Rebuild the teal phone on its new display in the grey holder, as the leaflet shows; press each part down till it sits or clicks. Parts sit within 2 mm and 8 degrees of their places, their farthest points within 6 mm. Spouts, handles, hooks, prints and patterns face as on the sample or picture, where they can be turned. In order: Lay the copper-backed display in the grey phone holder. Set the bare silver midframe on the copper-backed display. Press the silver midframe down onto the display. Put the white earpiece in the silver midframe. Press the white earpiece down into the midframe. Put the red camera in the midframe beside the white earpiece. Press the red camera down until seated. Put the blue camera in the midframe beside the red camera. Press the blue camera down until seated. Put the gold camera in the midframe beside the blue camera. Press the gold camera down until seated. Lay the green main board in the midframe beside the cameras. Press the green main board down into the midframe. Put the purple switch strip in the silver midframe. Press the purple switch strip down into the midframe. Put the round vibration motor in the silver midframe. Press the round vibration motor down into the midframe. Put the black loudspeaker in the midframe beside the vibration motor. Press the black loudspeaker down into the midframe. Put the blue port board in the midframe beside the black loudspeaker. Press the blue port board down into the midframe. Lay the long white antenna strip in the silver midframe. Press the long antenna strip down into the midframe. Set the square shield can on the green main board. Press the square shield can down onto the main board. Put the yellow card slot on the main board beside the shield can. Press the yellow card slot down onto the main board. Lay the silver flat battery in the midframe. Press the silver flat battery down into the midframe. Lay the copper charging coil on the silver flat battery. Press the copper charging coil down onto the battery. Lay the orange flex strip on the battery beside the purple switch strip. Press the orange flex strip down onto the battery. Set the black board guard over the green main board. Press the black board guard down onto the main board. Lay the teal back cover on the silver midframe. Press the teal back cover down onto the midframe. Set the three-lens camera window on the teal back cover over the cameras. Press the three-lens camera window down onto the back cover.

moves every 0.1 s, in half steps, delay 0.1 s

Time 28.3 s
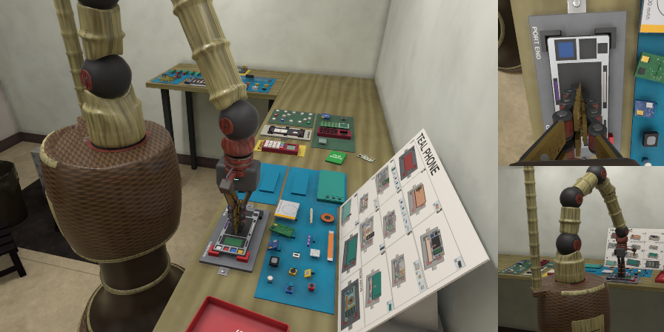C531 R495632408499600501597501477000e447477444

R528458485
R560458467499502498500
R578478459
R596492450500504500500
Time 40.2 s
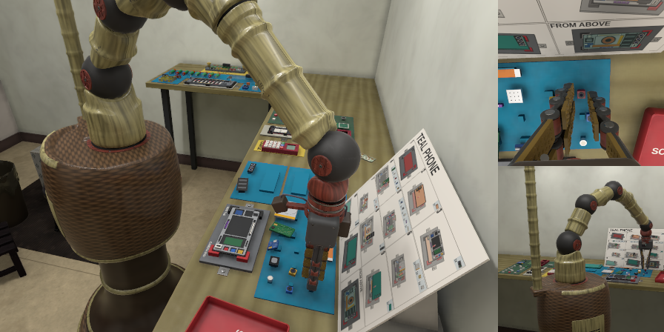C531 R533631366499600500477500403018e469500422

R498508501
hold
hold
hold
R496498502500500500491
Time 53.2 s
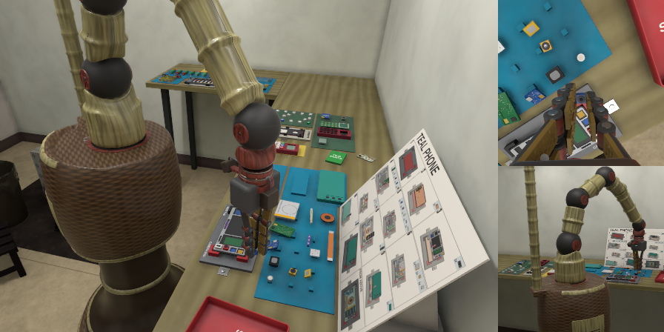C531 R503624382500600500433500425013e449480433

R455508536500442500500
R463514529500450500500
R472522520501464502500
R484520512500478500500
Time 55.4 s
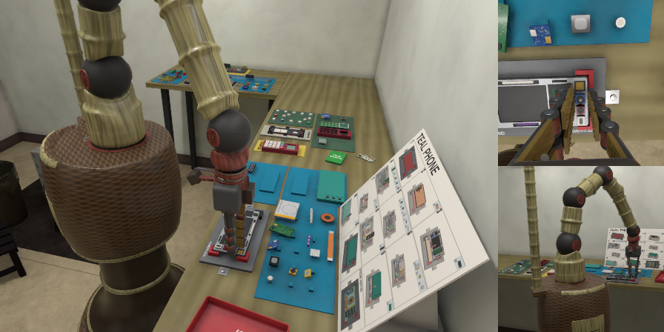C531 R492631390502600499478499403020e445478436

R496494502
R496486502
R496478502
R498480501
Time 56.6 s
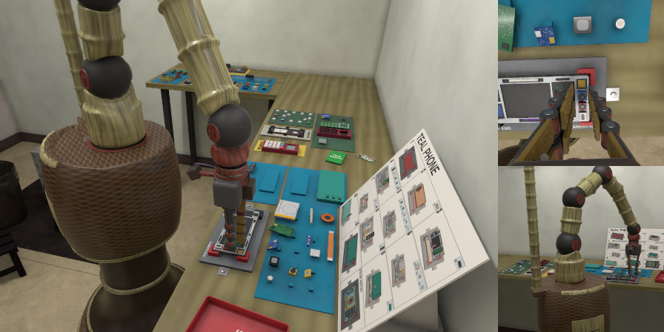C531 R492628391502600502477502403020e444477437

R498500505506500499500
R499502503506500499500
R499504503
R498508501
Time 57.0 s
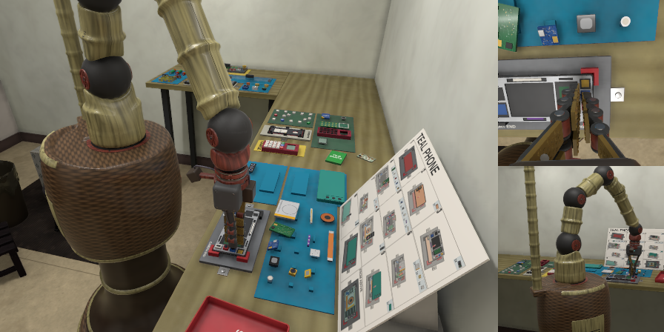C531 R492629392501600507477507403000e445478435

R494520505
R490530507
R488538508
R488544508
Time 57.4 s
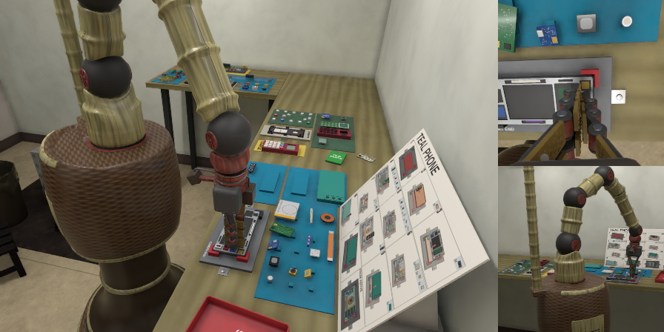C531 R493630392502600506477506403000e446479434

R488540508
R490534507
R494516505
R496500502
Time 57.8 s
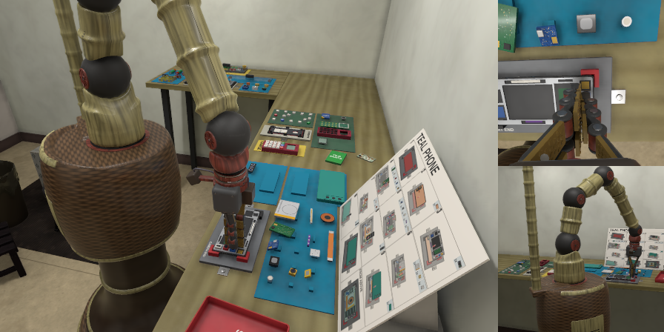C531 R493630392503600506477506403000e446479434

R496496502
hold
hold
R500486500498516501520
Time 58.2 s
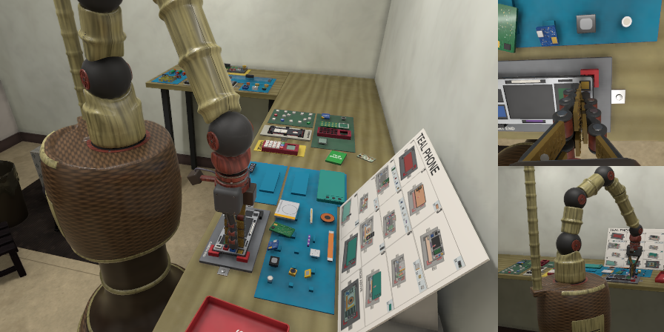C531 R493630392501600507477507403000e446479434

R505478497498534501500
R520474491497548499500
R531482486498556501500
R540488481498560501500
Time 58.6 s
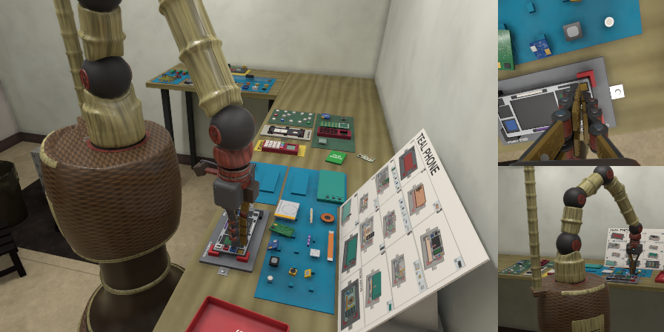C531 R494627391502600505458506409000e445478435

R542494480498562501500
R542496480498562501500
R542496482498562501500
R541496483498562501500
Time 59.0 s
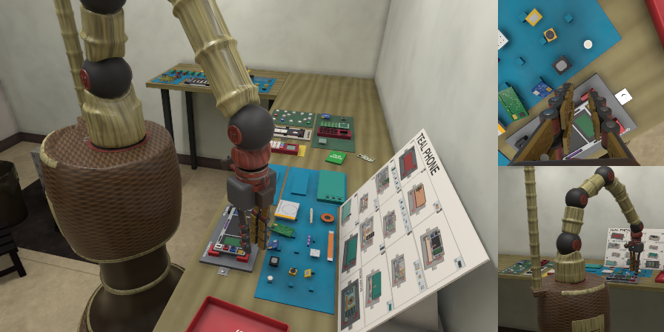C531 R504626386503600503421504438020e449480434

R541496483498562501500
R540496481498562501500
R542498480498562501500
R541500483499562503500
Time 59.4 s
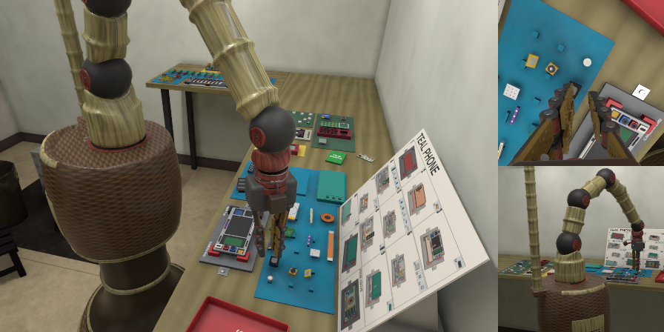C531 R513626383502600500403502477020e454483432

R539500484501562502500
R541502483500562500500
R536508483498560501500
R528516489499552503500
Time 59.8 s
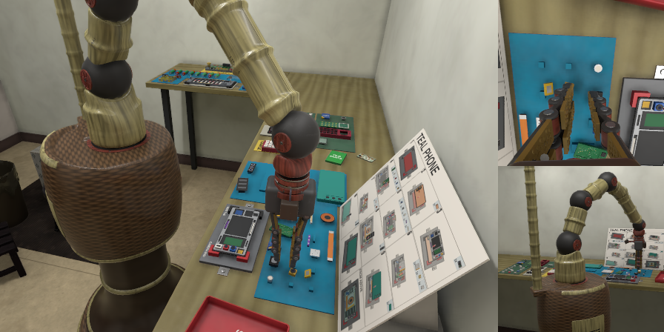C531 R521627379501600500402501520020e460487430

R518516492500542500500
R507510497500526500500
hold
hold
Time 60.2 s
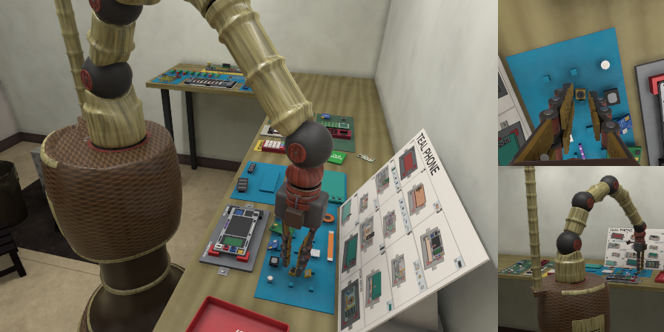C531 R525631377499600500410499544020e464491428

hold
hold
R498508501
R498516501
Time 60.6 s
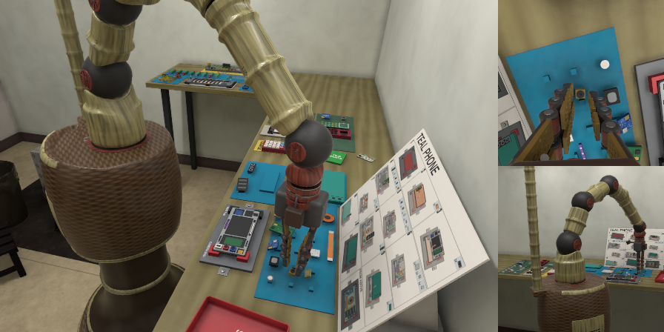C531 R525630377499600499410500544020e464491428

R496522502
R498516501
R496510502
R498500501499500498500
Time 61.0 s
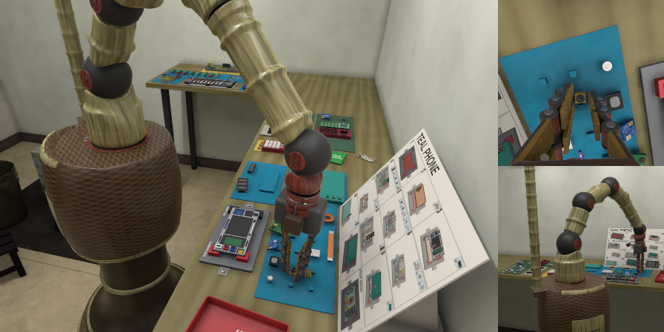C531 R525635377499600500410499544020e465494427

hold
hold
hold
R496498500500500500490
hold
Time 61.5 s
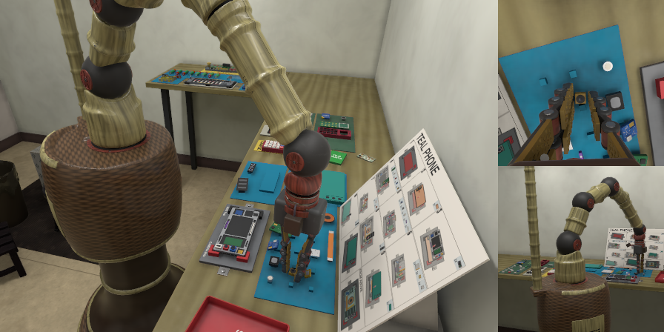C531 R525635377500600499410500544020e465494427

R496496502
hold
hold
hold
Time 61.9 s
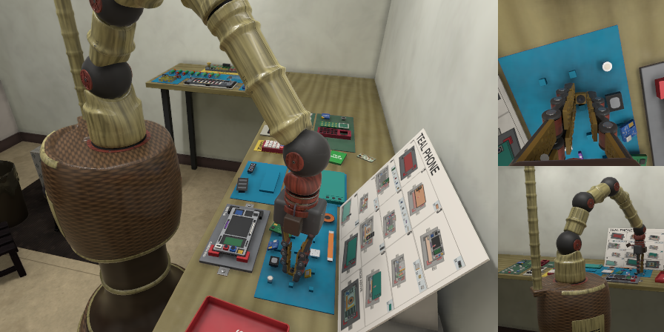C531 R525635378500600499410500544015e465494427

hold
hold
R498488501502502499500
R498474501502508499500
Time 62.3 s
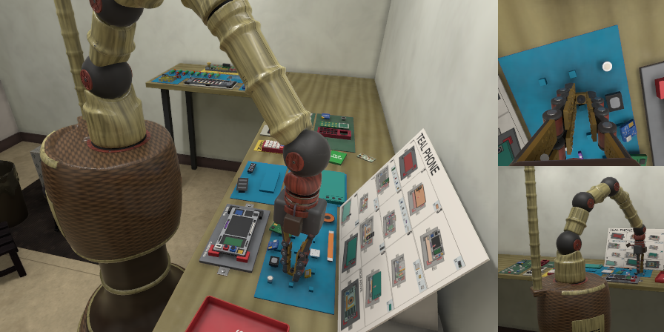C531 R525635378500600499410500544014e465494427

R494460501500520500500
R488454503500536500500
R478456510500548500500
R465464514500556500500
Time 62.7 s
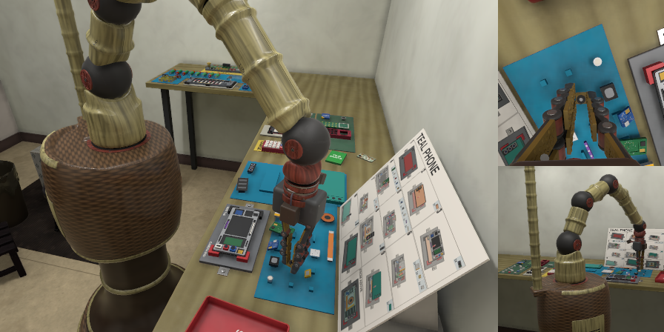C531 R524628378500600500419500559014e463490429

R452476520500560500500
R447486523501562502500
R445492524501562502500
R444496522501560502500
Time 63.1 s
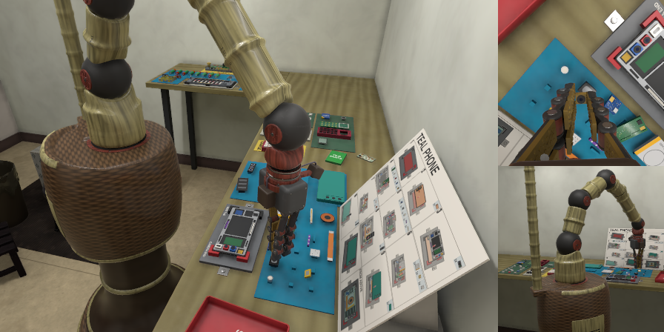C531 R515624382500600500450500587014e457484432

R444496522500560500500
R444498522500560500500
R445504524502560499500
R450508521502558499500
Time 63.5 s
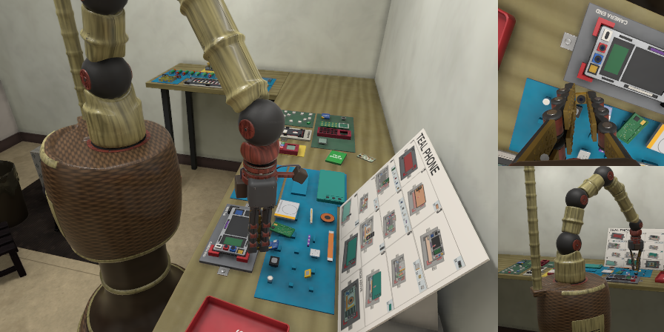C531 R504624386500600500490500599014e451479435

R458514518501550502500
R468520513501536502500
R481518507500522500500
R490510502500510500500
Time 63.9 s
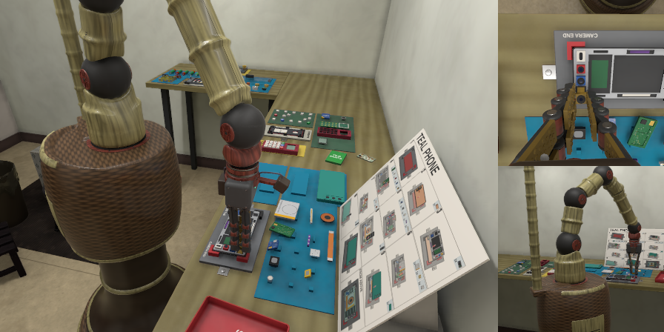C531 R497628389500600501521499598014e448478436

hold
hold
hold
R496500502
R496506502499500503500
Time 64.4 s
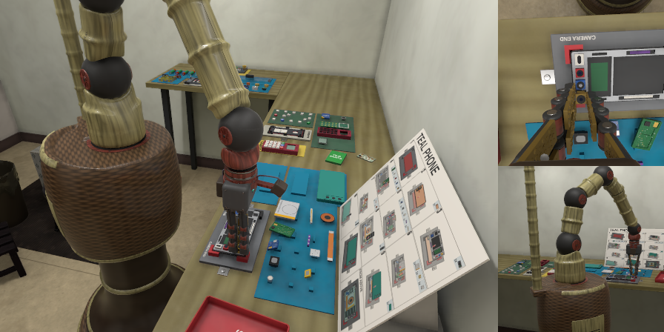C531 R496629389500600501523499597014e448479435

R498510501
R498508501
R498504501
hold
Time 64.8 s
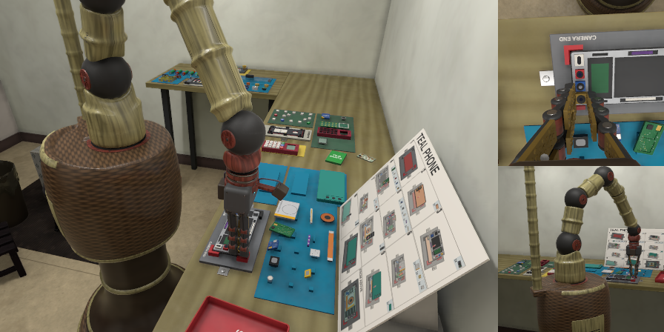C531 R496631389498600500523500597014e449480435

hold
R498498501500500500510
R498496501500500500507
hold
hold
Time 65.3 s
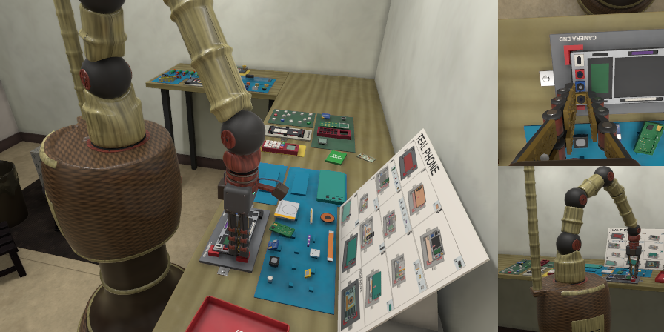C531 R496631389498600500523500597015e449480435

hold
R496494502
R496486502
R496478502
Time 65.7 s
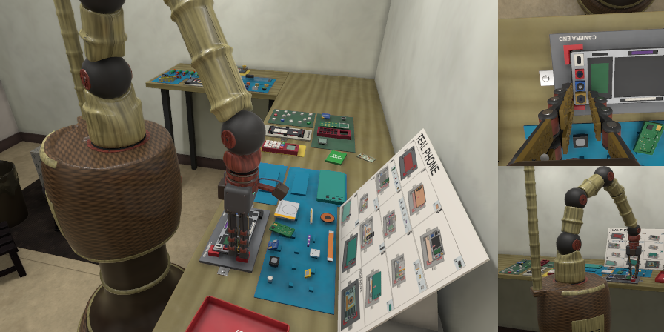C531 R496631389498600500523500597021e449480435

hold
R498490501
hold
hold
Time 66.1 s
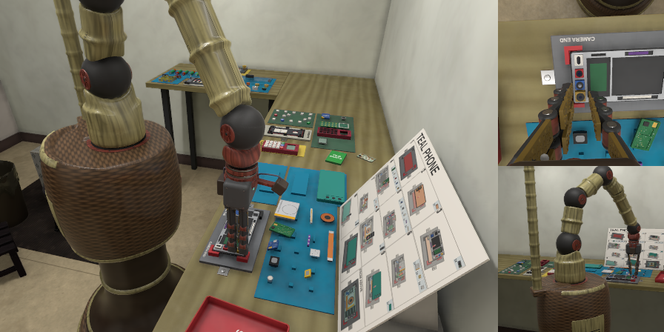C531 R496628390499600500523500597021e448478436

hold
R496496497497500499479
R496496495496500500500
R496496495493500499500
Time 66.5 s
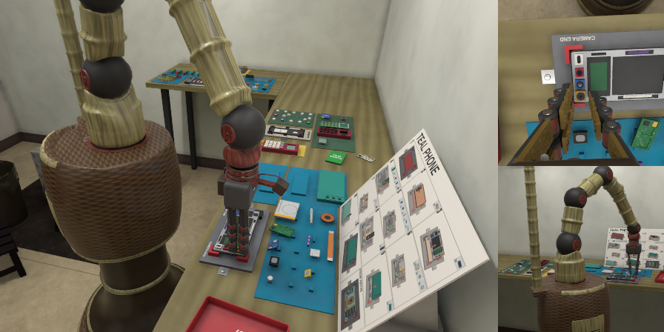C531 R496628389499600500523501597021e448478436

R496498495491500500500
R496500497
R496502497494500501500
R497504499
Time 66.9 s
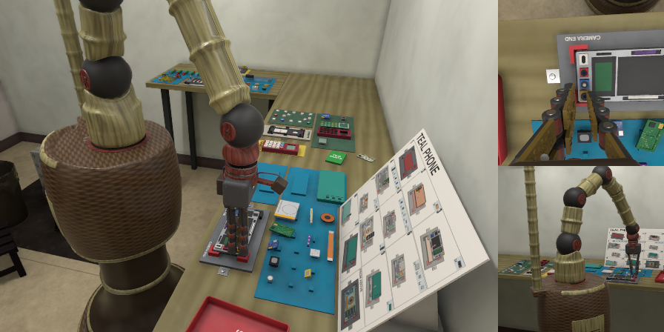C531 R496628388499600495523505597012e448478437

R496508502
R495520503
R492530506
R490538507
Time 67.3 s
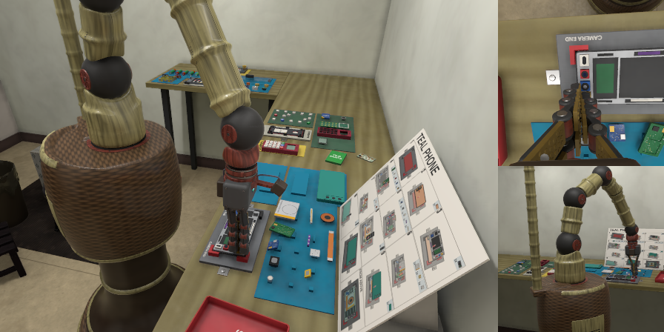C531 R496630388499600493523507597000e448479437

R488544508
R490540507
R492534506
R495516503
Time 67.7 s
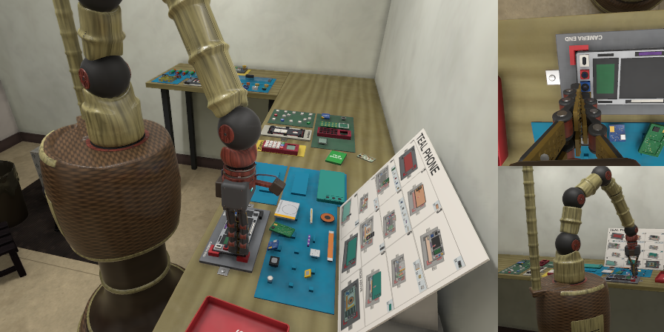C531 R496630388500600492523508597000e449479436

R498500501
R498496501
R498496501
hold
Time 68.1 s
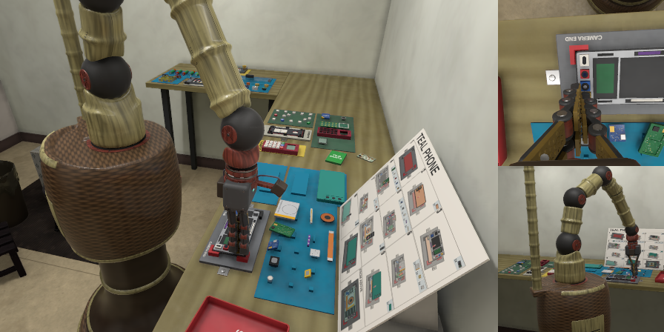C531 R496630388498600493523507597000e449479437

hold
R503486505500484500540
R510474511502468499540
R524472524502454499540
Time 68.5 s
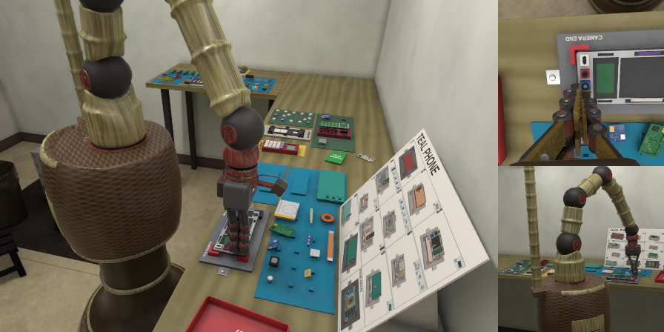C531 R496630388498600493520507598000e448479437

R536482534502446499540
R542492542504440500540
R544496541504440500540
R543496540504440500540
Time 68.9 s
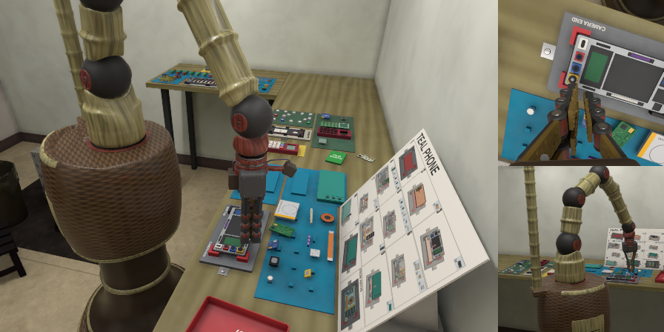C531 R503626394501600495484505599011e450477441

R545496539503440501540
R544496541503440501535
R544498541503440501500
R544500541504440500500
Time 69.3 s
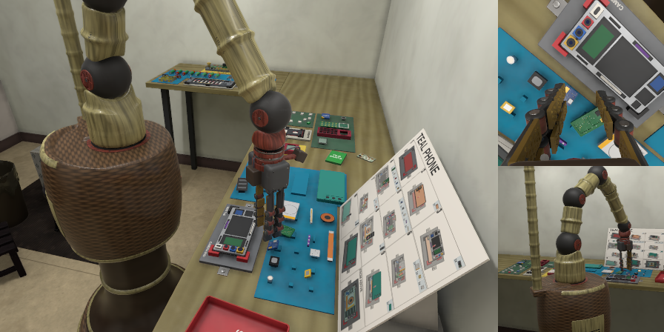C531 R512626402501600497445503584046e454478443

R542504538503442501500
R531512534503450501500
R523514525503460501500
R510508513502478499500
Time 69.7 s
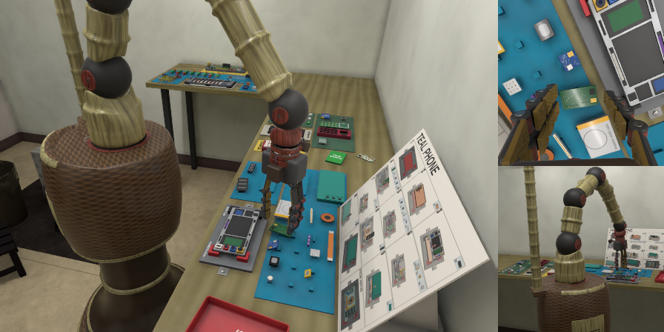C531 R521628410500600499417501556063e460480446

R503502505500492500500
hold
hold
hold
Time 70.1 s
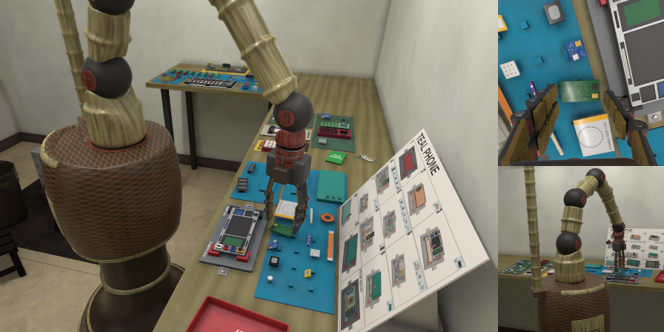C531 R523629412499600499412500547063e461481446

R497504499
R499514498
R497520499
R498516501
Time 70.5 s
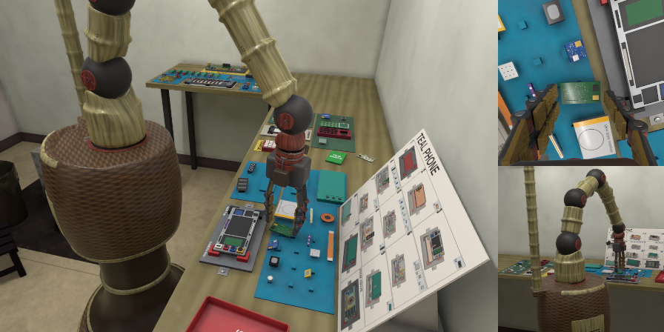C531 R523631411500600500412500548063e462482445

R496508502
hold
hold
R498496501
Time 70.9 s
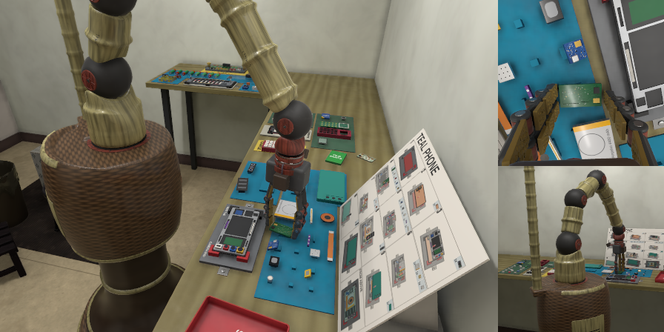C531 R523633411500600500412500548063e463484445

hold
hold
R498498501
hold
hold
R498496501
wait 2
R498496501500500500490
hold
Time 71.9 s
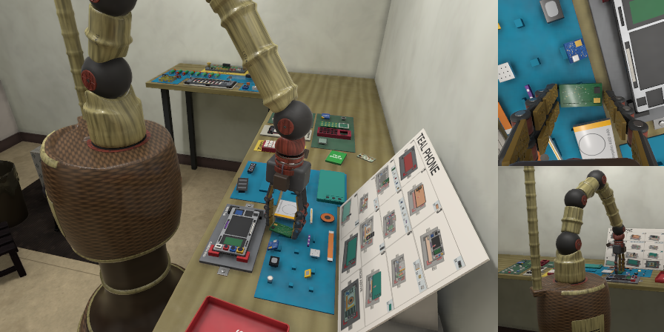C531 R523634411500600500412500548063e463484445

hold
hold
hold
hold
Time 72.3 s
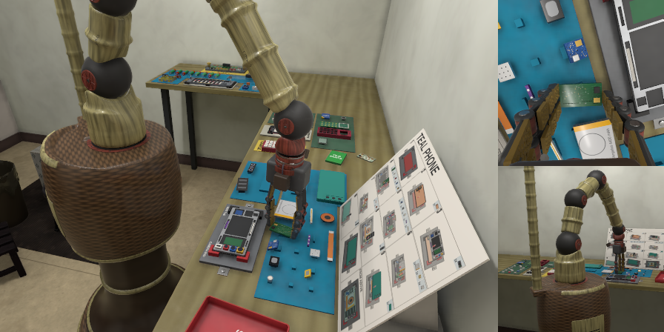C531 R523634411499600500412500548057e464484445

hold
hold
R496486500
R493466499499498498500
R478450491501492497500
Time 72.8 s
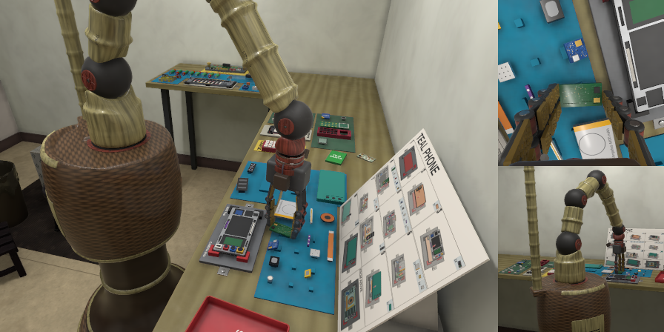C531 R523633411499600500412500548057e463484445

R449452480502486499500
R419466469501480502500
R402482460501478502500
R402496460500478500500
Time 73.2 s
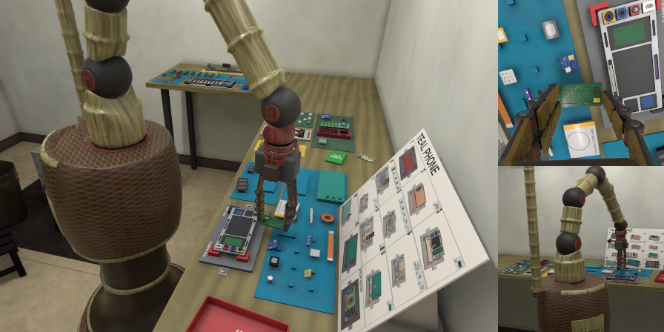C531 R514625408501600500408501540057e454477445

R409504461500480500500
R426512469499484503500
R443522478499488503500
R466524489
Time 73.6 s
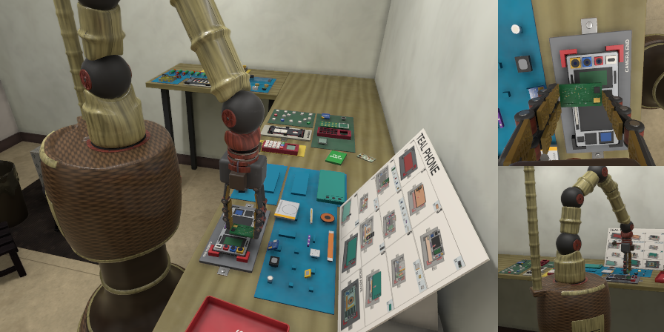C531 R496626400501600501404501527057e446474442

R485512496498496501500
hold
hold
R496496502
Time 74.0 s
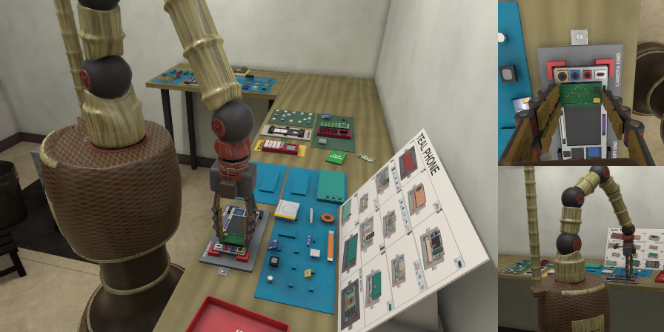C531 R492629398500600500403500523057e445476440

R496498500
R498504501
R498508501501500502500
R498508501499500503500
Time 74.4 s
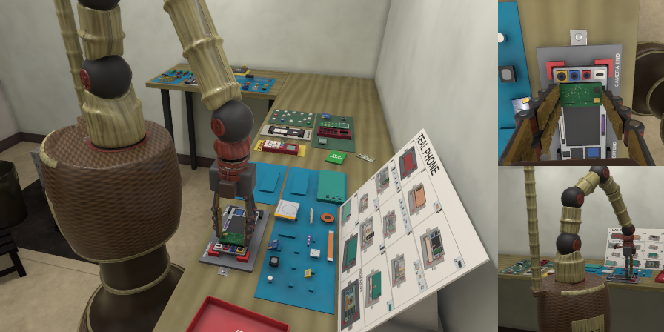C531 R492629398500600500403500523057e445476440

R498504501
hold
R496498502
hold
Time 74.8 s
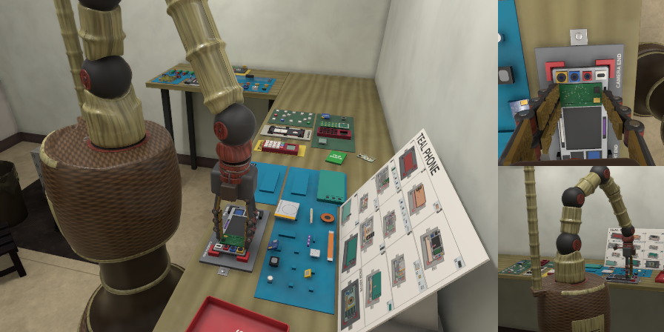C531 R492631398499600500403499523057e447477440

hold
R496496502
hold
R496496502
R496498502
hold
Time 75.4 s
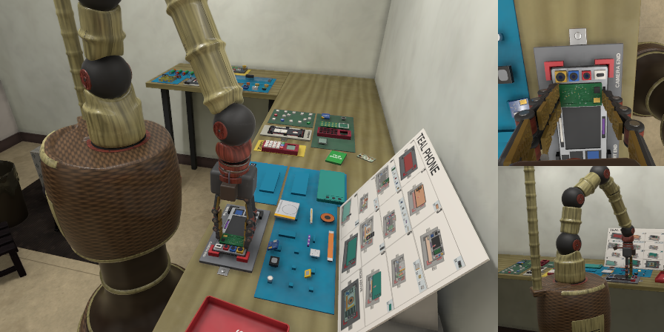C531 R492631399499600500403499523057e447477440

hold
R498498501500500500510
R498498501500500500504
hold
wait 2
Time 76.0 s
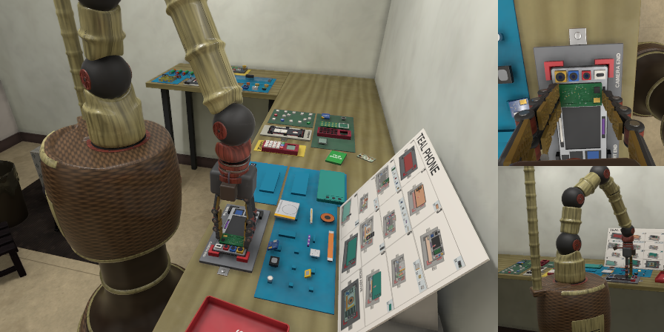C531 R492631399499600500403499523058e446477440

R497494499
R497486499
R498480501
R498482501
